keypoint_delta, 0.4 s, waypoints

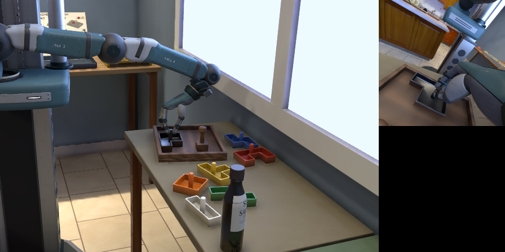R -43 586 1514, -8 97 -24, -99 -10 -4, 6, tips 16 35 124, 24 56 126, 7 56 126. Base. Camera 647, 1 35 94, 100 -4 0

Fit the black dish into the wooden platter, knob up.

R499500500506500500497500500t500498500i500502500m500502500 B500500500
